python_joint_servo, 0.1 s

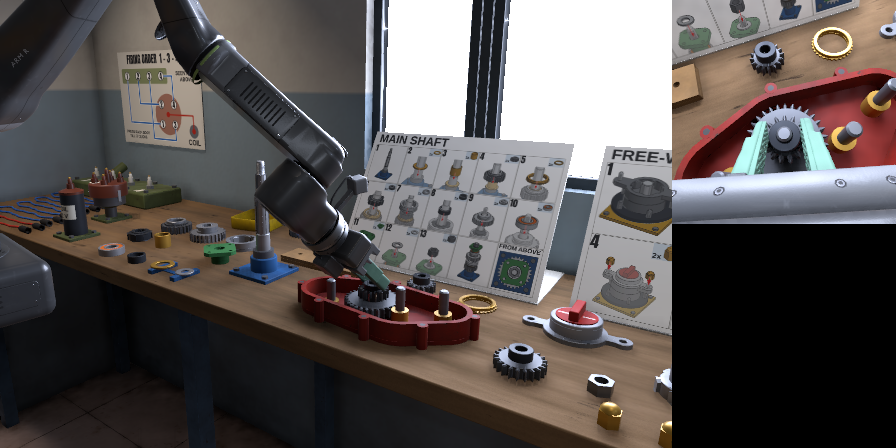R joints 51 60 72 71 31 80, 545 -457 64, 70 -10 -70, -14 -99 0, 31. Torso joints 459. Base. Camera -81 -975 372, 70 67 -26, 69 -72 0
arm.servo_j([0.884, 1.054, 1.250, 1.231, 0.533, 1.388])
arm.gripper.move(0.031)
torso.move(0.459)
base.move(0.000, 0.000, 0.000)

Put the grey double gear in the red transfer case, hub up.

arm.servo_j([0.883, 1.056, 1.249, 1.230, 0.532, 1.389])
arm.gripper.move(0.046)
